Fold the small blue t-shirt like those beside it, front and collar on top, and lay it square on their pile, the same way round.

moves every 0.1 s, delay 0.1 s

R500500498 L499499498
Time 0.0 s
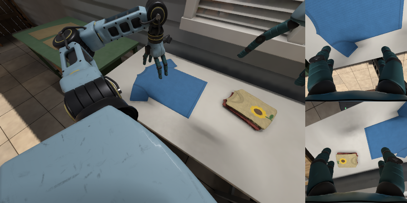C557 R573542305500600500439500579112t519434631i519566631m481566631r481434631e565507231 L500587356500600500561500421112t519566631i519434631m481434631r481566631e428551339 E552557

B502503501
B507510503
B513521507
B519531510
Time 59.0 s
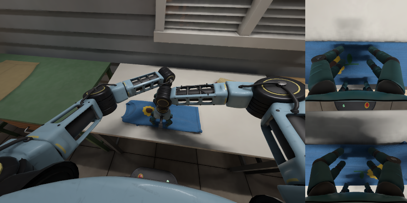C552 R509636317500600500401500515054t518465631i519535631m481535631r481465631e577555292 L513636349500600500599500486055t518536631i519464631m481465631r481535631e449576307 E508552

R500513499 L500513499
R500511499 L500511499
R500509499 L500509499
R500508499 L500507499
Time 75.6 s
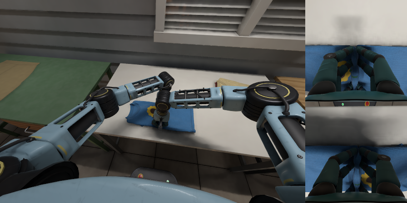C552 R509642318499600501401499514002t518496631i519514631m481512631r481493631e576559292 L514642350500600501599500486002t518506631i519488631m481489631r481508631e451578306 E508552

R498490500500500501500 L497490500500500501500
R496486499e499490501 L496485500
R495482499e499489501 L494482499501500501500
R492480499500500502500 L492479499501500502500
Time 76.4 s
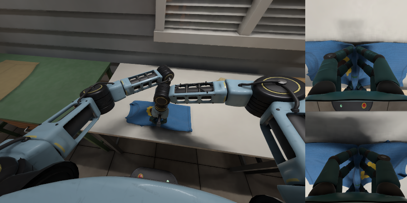C552 R505632318497600501401496514002t518496631i519513631m481512631r481493631e575553292 L510632350497600501599503486002t518506631i519488631m481489631r481508631e447574308 E508552

R476473503501500504500 L475473503501500504500
R474474503501500504500 L473474503501499505500
R473474503502500504500 L472474503501499505500
R472475503502500505500 L471475503501499505500
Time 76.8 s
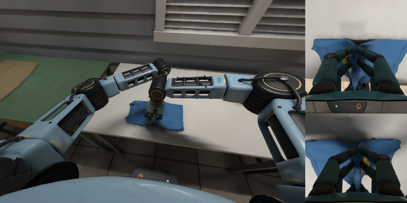C552 R498624319492600502401492514001t518496631i519514631m481512631r481493631e572551293 L502624351493600502599507486001t518506631i519488631m481489631r481508631e441571309 E508552

R472475503502500505500e483491503 L471475503500500505500
R472475503501500505500 L471475503500500505500
R472475503501500505500 L472475503501500505500
R473475503501499505500 L473475503501500505500
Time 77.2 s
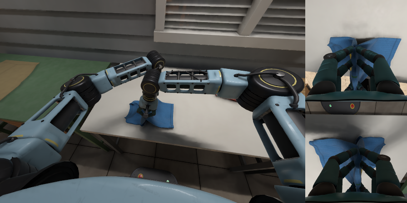C552 R489616320488599504402487514001t518496630i519514631m481512631r481493631e567549294 L493616353488599503598512487001t518506631i519488631m481489631r481508631e435567310 E508552

R474475503502499505500 L474475503501500505500e485482501
R475475503502500505500 L474475503501500506500e486477501
R475475503502500506500 L474475503501499506500e487474501
R474475503502500506500 L473475503501499506500e487473500
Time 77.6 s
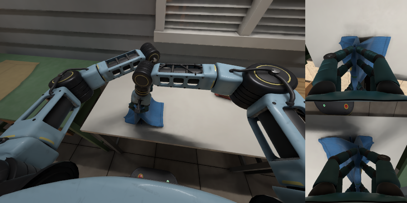C552 R480608322482598505403482513001t518496630i519514631m481512631r481493631e562547294 L484608354483598504598518487001t518506630i519488631m481489631r481508631e430562310 E508552

R474476503502500506500 L473476503501499506500e486473499
R473476503502500506500 L473476503501500506500e487473497
R473476503502500506500 L473476503501500506500e487473496
R474476503502500506500 L473476503501500506500e489474496
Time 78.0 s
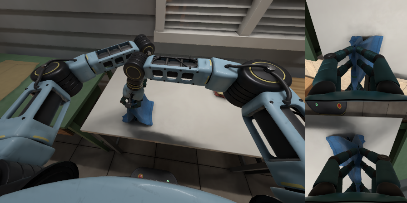C552 R471600323476597507404476513001t518496630i519514631m481512631r481494631e557545294 L475601355476597506596524488001t518506630i519488631m481489631r481508631e425553310 E508552

R475476503502500506500 L474476502501499506500e490474495
R475475502502500506500 L475475502501499506500e491474494
R476475502502500506500 L476474502501499506500e494473494
R478474502502500507500 L477473502501500506500e494474493
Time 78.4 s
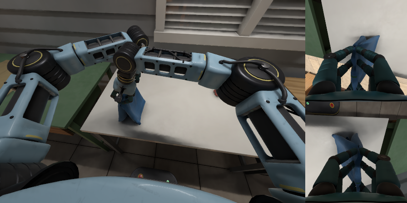C552 R462592324470595508406470512001t518496630i519514631m481512631r481494631e551543294 L466593357470595507595530488001t518506630i519488631m481489631r481508631e421544308 E508552

R479473502502500507500r500534474 L478473502501500506500e497473493
R482473502502500506500 L481474502501500506500t500476485e499475493
R484474501502499506500 L483475502501499506500e501476493
R487477501502499505500 L486476501501499506500e503477493
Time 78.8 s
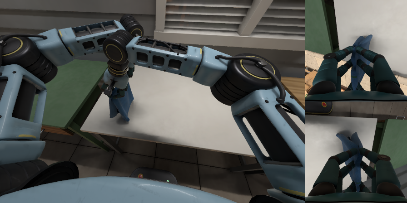C552 R455584326464593510408463512001t518496630i519514631m481512631r481494631e546540293 L459584358464593508593536489001t518506630i519488632m481489631r481508630e419535306 E508552

R489479500502500505500 L489478500501500505500e504478493
R491482500502500504500 L491481500501500504500e504481494
R493484500501500504500 L493484500501500504500e504485495
R495487499501500503500 L495487500e504488496
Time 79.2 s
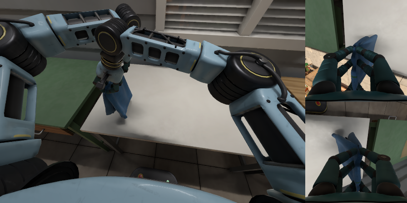C552 R451577326459591511410458511001t518496630i519514631m481512631r481494631e544538292 L454577359459591508590541489001t518505630i519488632m481489631r481508630e419528303 E508552

R497491500 L496490499e504490497
R498494499
L499496498500500501500
L500498499
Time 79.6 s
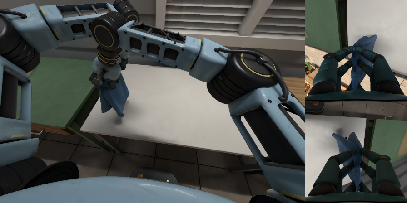C552 R449574327457590512411456510001t518496630i519514631m481512631r481494631e543537292 L452574359457590509590543490001t518505630i519488632m481489631r481508630e420524302 E508552

L501499499
hold
hold
hold
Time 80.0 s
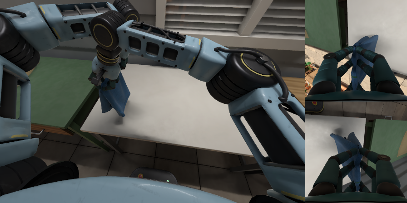C552 R449573327457590512411456510001t518496630i519514631m481512631r481494631e542537291 L452574359457590509589544490001t518505630i519488632m481489631r481508630e420524302 E508552

hold
R502499498 L501499498
hold
hold
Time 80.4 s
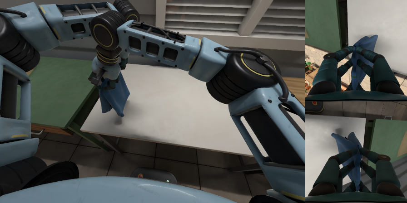C552 R449573326457590512411456510001t518496630i519514631m481512631r481494631e543537291 L452574359457590509589544490001t518505630i519488632m481489631r481508630e420524302 E508552

L501499498
hold
L501499498
hold
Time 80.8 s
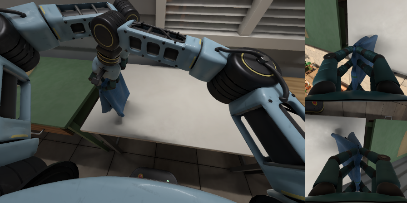C552 R449573326457590512411456510001t518496630i519514631m481512631r481494630e543537292 L452574359457590509589544490001t518505630i519488632m481489631r481508630e420524302 E508552

hold
hold
hold
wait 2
B503497499
